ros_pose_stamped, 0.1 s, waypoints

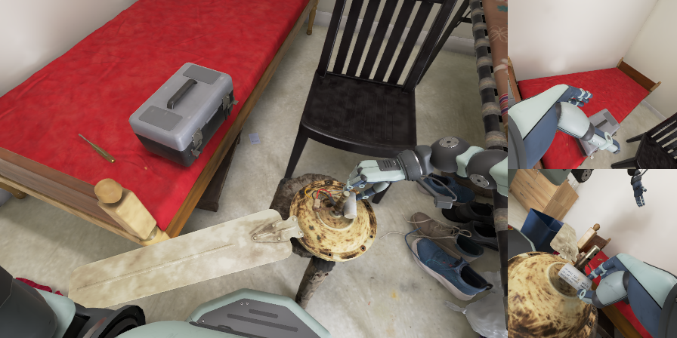R 443 -155 146, -21 38 -90, -6 91 40, 12, tips 13 22 104, 13 55 105, 5 38 53, -9 36 47. L 419 377 562, 70 -58 -42, -54 -81 21, 81, tips 13 10 103, 18 -89 104, 3 -89 105, -11 -90 102. Camera 123 12 670, 55 10 -83, 18 -98 0
right_pose: {position: {x: 0.4430, y: -0.1552, z: 0.1458}, orientation: {x: 0.052, y: -0.973, z: -0.203, w: 0.095}}
right_gripper: {position: 0.0122}
right_thumb: {thumb_x: 0.0130, thumb_y: 0.0215, thumb_z: 0.1043}
right_index: {index_x: 0.0126, index_y: 0.0547, index_z: 0.1054}
right_middle: {middle_x: 0.0055, middle_y: 0.0379, middle_z: 0.0529}
right_ring: {ring_x: -0.0087, ring_y: 0.0362, ring_z: 0.0468}
left_pose: {position: {x: 0.4185, y: 0.3772, z: 0.5620}, orientation: {x: 0.820, y: -0.188, z: 0.485, w: 0.240}}
left_gripper: {position: 0.0806}
left_thumb: {thumb_x: 0.0126, thumb_y: 0.0103, thumb_z: 0.1033}
left_index: {index_x: 0.0177, index_y: -0.0890, index_z: 0.1043}
left_middle: {middle_x: 0.0034, middle_y: -0.0895, middle_z: 0.1053}
left_ring: {ring_x: -0.0106, ring_y: -0.0901, ring_z: 0.1021}

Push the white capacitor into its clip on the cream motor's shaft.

right_pose: {position: {x: 0.4365, y: -0.1555, z: 0.1402}, orientation: {x: 0.049, y: -0.973, z: -0.204, w: 0.095}}
right_gripper: {position: 0.0000}
right_thumb: {thumb_x: 0.0139, thumb_y: 0.0392, thumb_z: 0.0993}
right_index: {index_x: 0.0156, index_y: 0.0377, index_z: 0.1004}
right_middle: {middle_x: 0.0055, middle_y: 0.0380, middle_z: 0.0529}
right_ring: {ring_x: -0.0086, ring_y: 0.0353, ring_z: 0.0474}
left_pose: {position: {x: 0.4182, y: 0.3771, z: 0.5622}, orientation: {x: 0.820, y: -0.188, z: 0.485, w: 0.240}}
